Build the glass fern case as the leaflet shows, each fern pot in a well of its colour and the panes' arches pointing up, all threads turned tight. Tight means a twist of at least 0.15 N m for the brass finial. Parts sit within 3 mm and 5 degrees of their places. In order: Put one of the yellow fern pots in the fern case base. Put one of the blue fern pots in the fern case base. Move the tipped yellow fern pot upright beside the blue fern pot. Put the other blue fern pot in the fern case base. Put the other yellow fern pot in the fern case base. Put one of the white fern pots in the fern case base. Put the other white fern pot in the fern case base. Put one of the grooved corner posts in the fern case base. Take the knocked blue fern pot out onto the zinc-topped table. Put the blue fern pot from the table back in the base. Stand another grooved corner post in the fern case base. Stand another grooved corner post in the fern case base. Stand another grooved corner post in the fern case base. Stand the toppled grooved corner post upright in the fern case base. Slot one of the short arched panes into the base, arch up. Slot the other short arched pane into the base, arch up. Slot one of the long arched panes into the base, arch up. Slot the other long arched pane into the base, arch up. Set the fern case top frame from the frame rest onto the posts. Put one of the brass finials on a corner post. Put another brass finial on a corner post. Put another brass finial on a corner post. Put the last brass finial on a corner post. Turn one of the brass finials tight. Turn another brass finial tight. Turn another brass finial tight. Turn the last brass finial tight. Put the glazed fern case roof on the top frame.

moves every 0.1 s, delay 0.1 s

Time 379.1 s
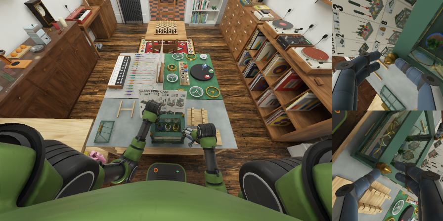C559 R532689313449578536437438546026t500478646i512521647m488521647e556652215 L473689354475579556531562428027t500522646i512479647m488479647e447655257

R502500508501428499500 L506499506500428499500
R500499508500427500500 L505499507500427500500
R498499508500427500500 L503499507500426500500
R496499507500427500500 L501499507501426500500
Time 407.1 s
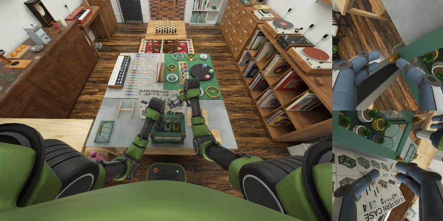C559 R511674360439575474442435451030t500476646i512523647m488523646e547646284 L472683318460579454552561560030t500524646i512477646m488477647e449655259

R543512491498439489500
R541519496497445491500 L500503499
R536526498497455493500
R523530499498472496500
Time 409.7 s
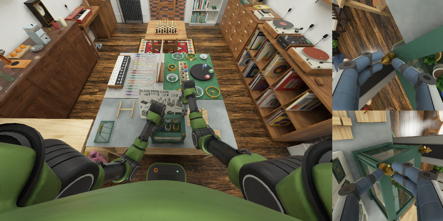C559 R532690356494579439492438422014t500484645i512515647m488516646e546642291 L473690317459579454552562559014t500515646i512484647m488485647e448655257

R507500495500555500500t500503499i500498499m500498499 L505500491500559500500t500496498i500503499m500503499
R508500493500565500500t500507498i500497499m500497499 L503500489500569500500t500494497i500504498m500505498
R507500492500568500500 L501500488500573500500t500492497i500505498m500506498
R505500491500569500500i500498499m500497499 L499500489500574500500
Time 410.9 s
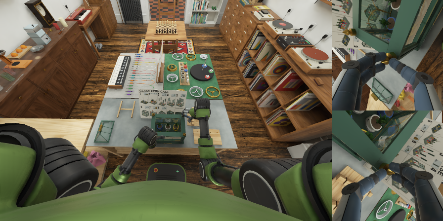C559 R534690353454579541440439552006t500489644i512511646m488514646e553655257 L471690313496579561507561421005t500511645i512489646m488489646e426651224

R493501497500558501500 L492501504500562501500t500495498
R493501499500558501500 L493501505501561501500i500502499
R493501500500558501500 L494500507501562500500t500496499m500503499
R493501501500559501500 L496500508501563500500
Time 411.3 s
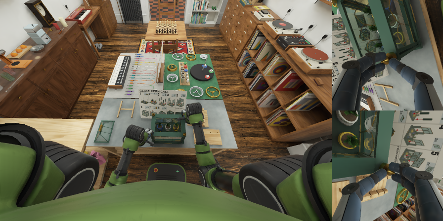C559 R532690352485579559479439576006t500489644i512511646m488514646e553656250 L470690314533579552459561432005t500511644i512489646m488489646e433650216

R493501503500562501500 L497500509501567501500
R493501504500566501500 L499501510501570501500
R494501506501568501500 L501501511501573501500i500501500
R495501507501569501500 L503501511501574500500
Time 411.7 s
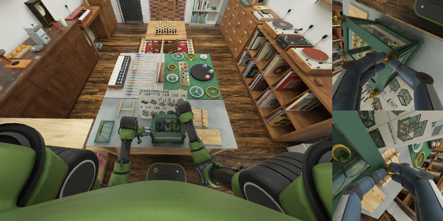C559 R531690352527579555533439572006t500489644i512511646m488514646e550655255 L469690315560579516424562479005t500511645i512490645m488489646e442653226

R497501508501569501500 L505501510501574500500t500497499m500502499
R499501508501569501500 L507501509501574500500
R501501508500570500500 L509501507501574500500
R503501508500570500500 L511501506501574500500
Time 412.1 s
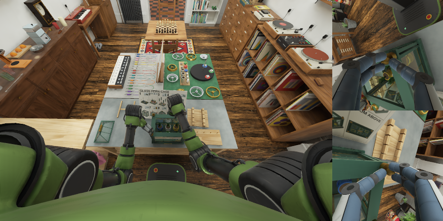C559 R529690353560579514576438519006t500489644i512511646m488514646e543652268 L469690317548578460439562550005t500511645i512489646m488488646e444656245

R505501508500570500500 L512500503501574500500
R506501506501569500500 L512500501501572499500
R508501505501569500500 L510500499500555499500
R509501504501568500500
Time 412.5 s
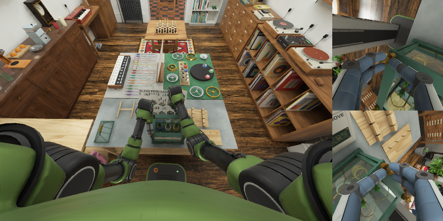C560 R529690355552579466567438458006t500489644i512511646m488514646e539645282 L471690317502578438497562578005t500511645i512489646m488488646e446655256

R508501501500551499500 L503500498500512500500
R505501499500530499500
hold
hold
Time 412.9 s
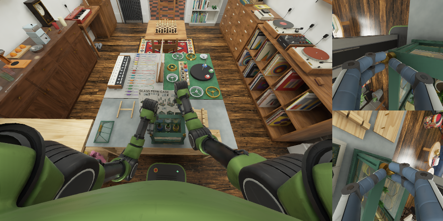C560 R530690356527579444535438429006t500489644i512511646m488514646e541641290 L471690317490578438512562577005t500511645i512489646m488488646e447655258

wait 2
Rt500502500i500498500 Li500501499
R501499497t500498500i500502500m500500499 L501499498t500502500i500498500m500499500
Rt500492501i500508501m500505500 L501498498t500508501i500493501m500493501
R500497496500496500500t500489501i500511501m500507500 L500496498500496500500t500511501i500491501m500491501
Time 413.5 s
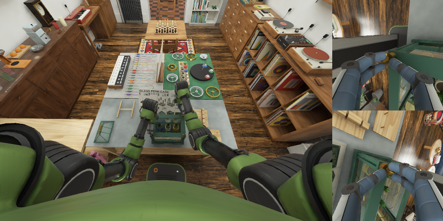C560 R530690356526579444534438429007t500488644i512511646m488514646e542641290 L471690317490578439512562577006t500511645i512488646m488488646e447655258

R498496496500479500500t500489502i500510501m500507501 L497495498501479500500t500510501i500492501
R496496495500459500500t500491501i500505500 L494495499500459500500
R494497494500442500500t500497500 L492497498500442500500t500502500
R494498492500432500500t500500499 L491498497500433500500
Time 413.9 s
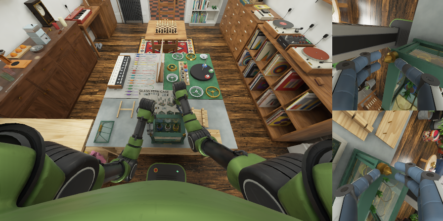C559 R530689355536579450546438436026t500477646i512521647m488520647e540642288 L471689317502579438497562579025t500522646i512480647m488480647e446655257

R495498491500428500500t500502500 L491499494500429500500
R498499489500427500500 L493499492500427501500
R500499489499427500500 L495500491500427501500
R503500489499427500500 L498500490500427501500
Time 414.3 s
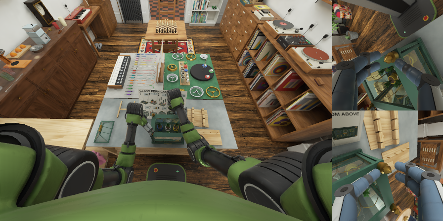C559 R530689353562579498579438497026t500478645i512521646m488521647e540648277 L469688316550578463437562546026t500522646i512479647m488479647e444656247

R504500490499427500500 L499500490500427501500
R506500492500427500500 L501500490500428501500
R507500493500429500500 L502499491500430500500
R508500495500431500500 L503499491500432500500
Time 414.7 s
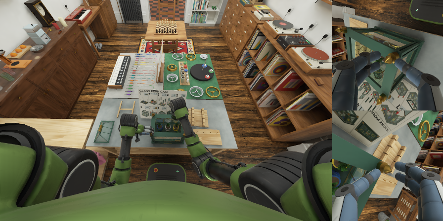C559 R530689352547579539560439551026t500478646i512521646m488521647e546654261 L469688315561579506421561492026t500522646i512479647m488479647e442654229

R508500496500434500500 L504499493500434500500
R508500498500436500500 L505500494500436500500
R508500499500437500500 L506500495500438500500
R507500500500438499500 L506500496500439500500
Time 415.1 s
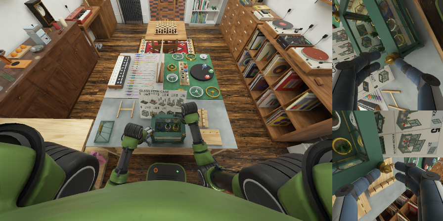C559 R532689352505579561508438578026t500478646i512521646m488521647e551656251 L470688314539579547449561440026t500522646i512479647m488479647e435650217

R507499502500438499500 L507500497500439500500
R506500504500437499500 L507500499500437500500
R507500505500435500500 L508500500500435499500
R506500506500432500500 L508500502500432499500
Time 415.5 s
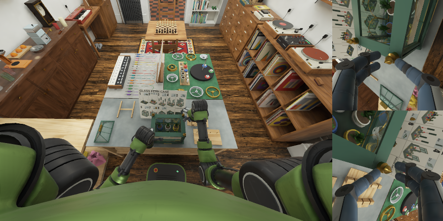C559 R533689352464579550454438564026t500478646i512521646m488521647e553655253 L471688313499579561500561421026t500522646i512479647m488479647e427651222

R505500507500430500500 L508500503500429500500
R503499508500428500500 L507500504500428500500
R501499508500427499500 L506499506500427500500
R498499507500426499500 L504499506500427500500
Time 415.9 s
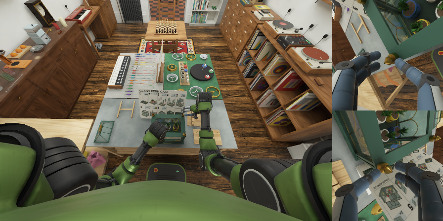C559 R534689354438578503422438505026t500478646i512521646m488521647e553653266 L473689314451579538561562451026t500522646i512479647m488479647e433655236

R496499507501426500500 L502499507500427500500
R494499506500426500500 L500499507500427500500
R493498505500427500500 L498499508500427500500
R492499503501430500500 L497499507501430500500
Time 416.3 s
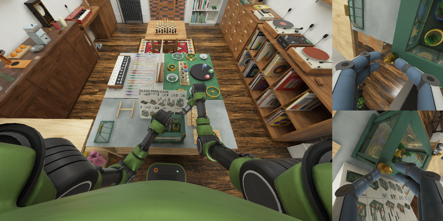C559 R533689355457578455445438444026t500478646i512521646m488521647e552646283 L473689315439578489577562513026t500522646i512479647m488479647e444656249

R492499502501435500500 L495499506501435500500
R493499500501452500500 L496499504501453500500
L498500501501473500500
R499499499
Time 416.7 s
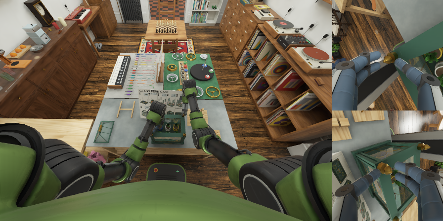C560 R532689356492578438490438422026t500478646i512521646m488521647e546642291 L472688317458578454554562557026t500522646i512479647m488479647e448655257

hold
hold
R501499499500500500500 L500499499
hold
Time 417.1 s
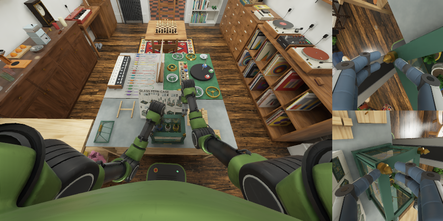C559 R532689356497579438497438421026t500478646i512521646m488521647e545641291 L473689317462579451549562562026t500522646i512479647m488479647e448655258

R499500499t500505500i500494500m500494500 L499500499t500495500i500506500m500506500
R499502499i500490500 L499502499
R500504498t500505500i500496500 L500504498t500495500m500506500
R500504498t500505500i500495500m500494500 L500505499t500494500i500506500m500506500
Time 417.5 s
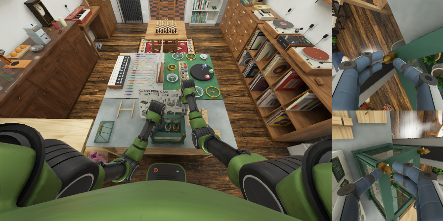C559 R532689356498578438497438422017t500482646i512515647m488517647e546641291 L472689317462579451549562562017t500518646i512484647m488484647e448655257

R501503498500504500500t500502499i500499499m500498499 L501504498500505500500t500498499i500502499m500502499
R502502499500514500500t500505498i500496499m500496498 L502502498500515500500t500491497i500507498m500507498
R504501498500529500500 L503500496500530500500t500489496i500509497m500509497
R507500496500546500500t500504499i500496499m500495499 L503500493500548500500t500491497i500507498m500508497
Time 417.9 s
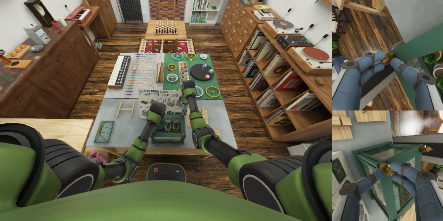C559 R532690356493578438490438422011t500486645i512513646m488514646e546642291 L473690317458579455554562557007t500512644i512488646m488488646e448655257

R508500494500559500500m500496499 L504500491500562500500i500506498m500508497
R508500493500566500500t500503499 L502500489500570500500i500505498m500507497
R507501491500569500500t500504499i500496499m500496499 L500500489499573500500
R505501490500570500500m500495498 L498500489499574500500t500495498
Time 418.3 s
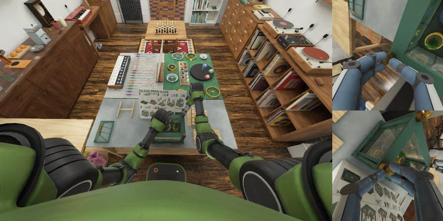C559 R533690355457579456445438444007t500488644i512511646m488513646e550645285 L473690315439579493578562510004t500511644i512490646m488488646e445656251

R503501489500570500500t500502500m500496499 L495500490499574500500t500496498i500504498m500506498
R501501489499570500500t500501500i500498500 L493500491499574500500
R499501489499569500500 L492500492499574500500t500496499i500503499m500505498
R497501490499568500500 L491500494499573500500t500498500i500501500m500503499
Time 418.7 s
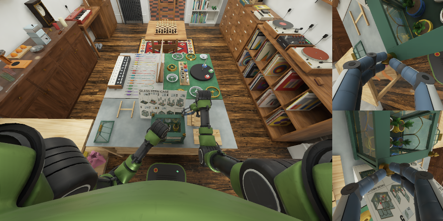C559 R534690354438579501421438500006t500489644i512511646m488513647e553651271 L472690314454579541558562447005t500512644i512491645m488489646e434655238

R495501491499566500500t500502499i500497499m500495498 L490501496499571500500
R494501492499563500500 L490501498500567500500
R494501494499561501500 L490501500500564500500
R493501495500559501500m500496499 L491501502500562501500
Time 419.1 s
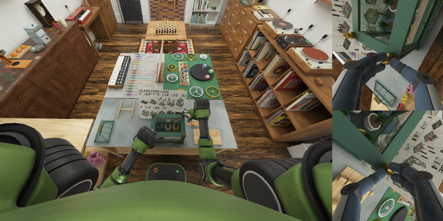C559 R533690353452579539438439549006t500488644i512511646m488513646e553655256 L471690313493579561510561421005t500512644i512491646m488489646e426651223

R493501496500558501500t500502500 L492501504500561501500
R493501498500558500500 L493501505500562501500
R493501499500559501500 L494501507500563500500
R492501501500561501500 L495501508501564500500
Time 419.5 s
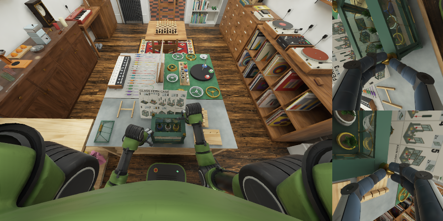C559 R532690352492579561489438578006t500488644i512511646m488512646e552656250 L470690314540579547450561439005t500512644i512491646m488489646e434650216

R492502503500564501500 L496501509501567500500
R493502504500566501500 L498501510501570501500
R494502506500568501500 L500501511501573501500
R495502507500569501500 L502501511500574500500
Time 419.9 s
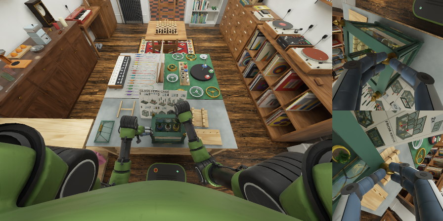C559 R530690352535579551544438565006t500488644i512511646m488512646e549655256 L469690315562579506422562492005t500512644i512491646m488489646e442654227

R497502508500570501500 L505501510500574500500
R499502508501570500500 L507500509500574500500
R501502508501570500500 L509500507501574500500
R503502508501569500500 L510500505501574499500
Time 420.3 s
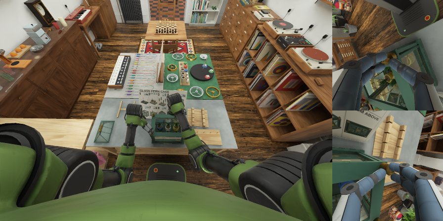C559 R529690354561579510577438514006t500488644i512511646m488512646e543651270 L469690317545578457443562553005t500511644i512490646m488489646e444656246

R505502508501569500500 L511500503501574499500
R506502507501569500500 L511500501501569499500
R508502505501570500500 L508500500501548499500
R509502504501565500500 L505500499500525499500t500499500i500500499m500503499
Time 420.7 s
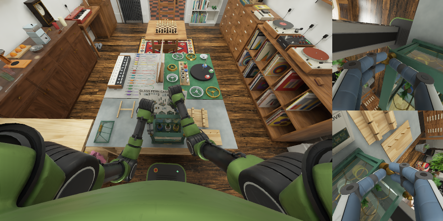C559 R529690355554578469568438461006t500489644i512511646m488512646e539645284 L471690317504578438494562578005t500511644i512490646m488489646e446655257

R507501501501546500500 Li500501499
R504502499 Lt500499499
Lt500498499
Li500502499m500504498
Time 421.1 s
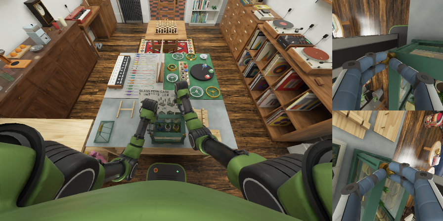C559 R530690356527579445535439429006t500489644i512511646m488512646e542642290 L471690317491578438512562577005t500511644i512490646m488488646e447655258

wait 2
R501501497t500501500i500499500m500498500 Lt500499500i500501500m500502499
Rt500499500i500501500m500501500 L501499499t500504501i500496501m500497500
R501499497t500498500i500502500m500502500 L501498499t500509501i500491501m500492500
Rt500497500i500503500m500503500 L501497499t500511502i500490501m500491501
R499497496499487500500t500495500i500505500m500504500 L499496498501488501500t500508501i500491501m500492501
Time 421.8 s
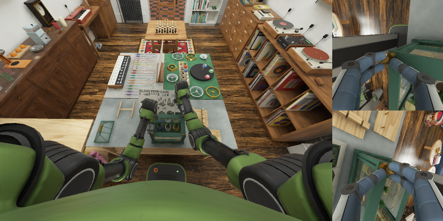C559 R530690356527579445534439429007t500488644i512511646m488513646e542642290 L471690317491578438512562577011t500514645i512487646m488486646e447655258

R497496495500468500500t500491501i500509500m500507500 L496495498501468501500i500496500m500496500
R495496493500448500500t500490501 L492496497500448501500
R494497492500435500500t500492501i500505501 L490497496500436500500
R494498490500429500500t500497501 L490498495500430500500
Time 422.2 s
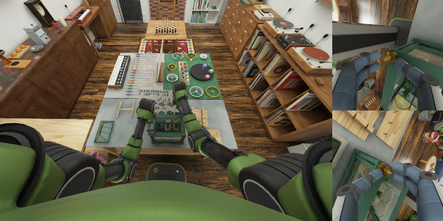C559 R530689355537579451548438437019t500482644i512517646m488518647e540643287 L471689317503579438496562579026t500522646i512479647m488479647e445655256

R496499490500427500500t500500501 L492499493500428500500
R499500489500427500500 L494500492500427501500
R502500490500427500500t500501500 L497500491500427501500
R504500490499427500500 L499500490500427501500
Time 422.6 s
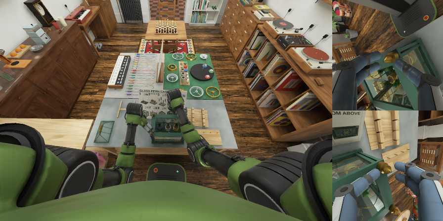C559 R530689353562579499579438499026t500477646i512521647m488521647e541649274 L469689316551578464436562545026t500522646i512479647m488479646e443656245

R505500491499427500500 L500499490500428500500
R506500492500428500500 L501499490500429500500
R507500494500430500500 L503499491500431500500
R508500496500433500500 L504500492500433500500
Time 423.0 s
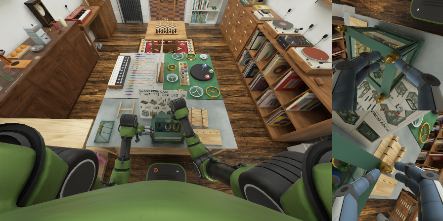C559 R530689352542579545554439558026t500478645i512521647m488521647e547654259 L469688315560579513423562483026t500522646i512479647m488479646e441653226

R508500497500435499500 L505500494500435500500
R508500499500437500500 L505500495500437500500
R508500500500438500500 L506500496500438500500
R507499502500439500500 L507500497500439500500
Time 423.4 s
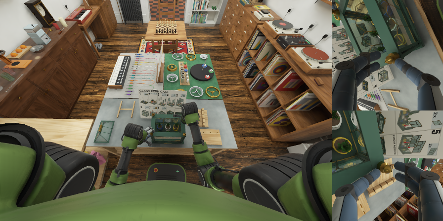C559 R532689352504579561506438579026t500478645i512521647m488521647e551656250 L470689314539579548450561439026t500522646i512479647m488479646e433650216

R507500503500438499500 L507500498500438500500
R506500504500436499500 L508500499500436499500
R506500505500433499500 L508500501500434499500
R505499507500430500500 L508500502500431500500
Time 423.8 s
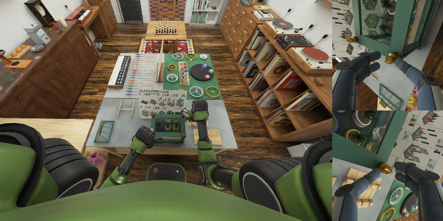C559 R533689353463579549454438564026t500478645i512521647m488521647e553655254 L471689314498579562501562421026t500522646i512479647m488479646e426651224

R504499508500428500500 L508500504500429500500
R502499508500427500500 L507499505500427500500
R500499508500426500500 L505499506500426500500
R497499507500426500500 L503499507500426500500
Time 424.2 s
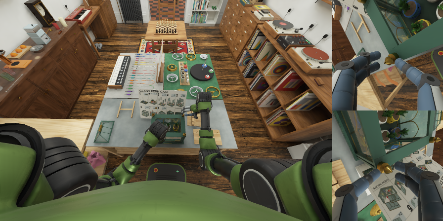C559 R534689354439579508422438511026t500478645i512521647m488521647e553652269 L473689314455579542557562446026t500522646i512479647m488479646e435655238

R495499506501426500500 L500499507500427500500
R493499505501427500500 L498499508500427500500
R492499504501429500500 L497499507501429500500
R491499503501432500500 L496499506501432500500
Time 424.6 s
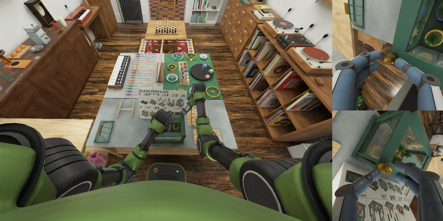C559 R533689355458578454447438443026t500478645i512521647m488521647e551645285 L473689316439578487577562514026t500522646i512479647m488479646e445656251

R492499501501444500500 L496500504501445500500
R495499500501465500500 L497500502501466500500
hold
L500499499500496500500
